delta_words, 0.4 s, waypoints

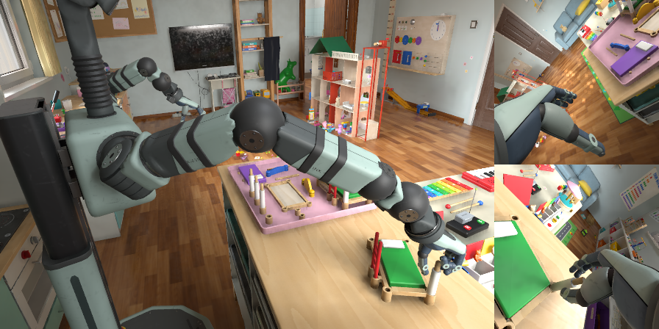R 354 483 491, -1 100 -2, 100 1 10, 28, tips 12 19 104, 20 59 105, 6 60 105, -8 34 55. L -243 368 1232, -1 100 0, -87 -1 -49, 81, tips 13 10 103, 18 -89 104, 3 -89 105, -11 -90 102. Base. Camera 572, -3 42 91, 100 6 0

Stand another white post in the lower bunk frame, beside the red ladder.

R left 3 up 49 away 3 open 1t500500500i500500500m500500500r500500500 L right 0 tipaway 0 B500500500
